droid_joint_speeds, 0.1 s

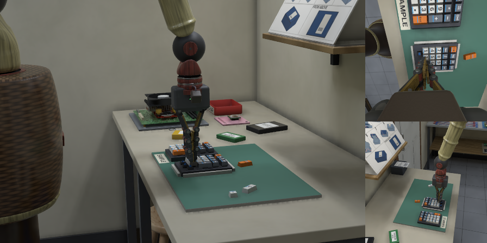R joints 10 30 40 94 0 17 -97, 524 -88 57, 0 0 -100, 100 -5 0, 0. Torso joints 373. Base. Camera 131 -1502 483, 25 94 -23, 96 -26 -3

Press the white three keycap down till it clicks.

[-0.01, 0.10, 0.03, -0.07, 0.00, -0.06, 0.02, 1.00, 0.000, 0.000, 0.000, 0.00]
